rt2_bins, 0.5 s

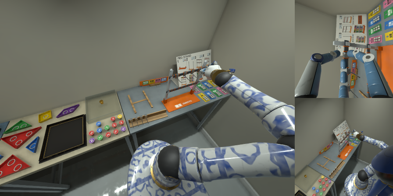R 433 -486 340, 77 -53 -36, -15 39 -91, 22, tips 0 -19 146, 16 9 147, -16 9 147. Base. Head -22 48. Camera 13 122 739, 62 -25 -74, -38 -93 0

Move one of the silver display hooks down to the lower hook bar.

0 111 129 108 91 99 185 216 128 128 128 128 128 128 128 128 128 128 128 128 128 128
